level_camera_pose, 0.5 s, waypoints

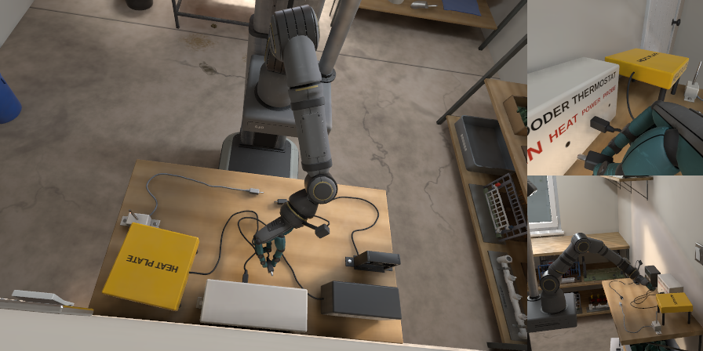R 85 694 129, 4 76 -65, -100 0 -5, 2, tips 13 27 105, 14 45 106, 6 38 53. Base. Camera 751, 10 89 45, 99 -11 0
R521674282504576435400500495002t500500500i500500500m500500500 B500500500

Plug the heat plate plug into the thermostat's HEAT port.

R521675279494576435400500509000t501507498i501494498m500500501
